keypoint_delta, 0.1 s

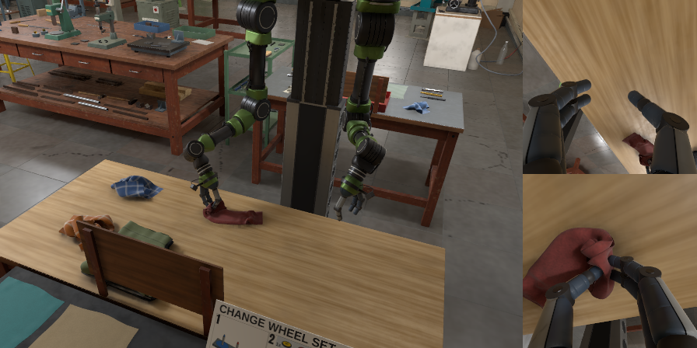R -176 999 1354, 7 100 -6, -76 9 64, 4, tips 0 -16 145, 12 5 147, -12 4 147. L 327 859 1132, 0 100 0, -78 0 -62, 52, tips 0 35 145, 12 -34 146, -12 -35 146. Base. Camera 1832, 2 53 85, 100 -3 0

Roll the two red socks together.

R516491487470504525476498519t500530484i500477487m500477487 L500500500503500502496500497t500500500i500500500m500500500 B500500500
